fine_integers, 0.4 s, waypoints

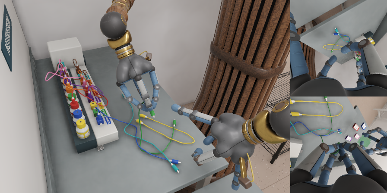R 560 148 1064, -15 53 -84, 32 83 47, 0, tips 0 -9 179, 11 1 179, -1 11 178, -9 0 179. L 495 350 1021, 18 -56 -81, 95 30 0, 26, tips 0 23 163, 146 0 158, -1 -23 163, -144 0 160. Base. Camera 861 628 1562, -40 -67 -63, -86 51 1
55972,14764,106436,-3957,-27796,-7699,6,0,-869,17865,1121,52,17892,-78,1097,17842,-944,36,17852,49549,34995,102138,15268,20930,-5026,2619,0,2293,16274,14586,11,15757,-57,-2286,16279,-14370,11,15968,0,0,0

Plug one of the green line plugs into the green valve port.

57862,8262,105913,-145,-28990,-5913,0,0,1082,16563,-1731,-48,15841,22,-1806,15843,1806,35,15901,50719,33518,99171,17873,21236,-3921,2604,0,2327,16295,14549,13,15819,-56,-2285,16229,-14723,10,15624,1,0,2
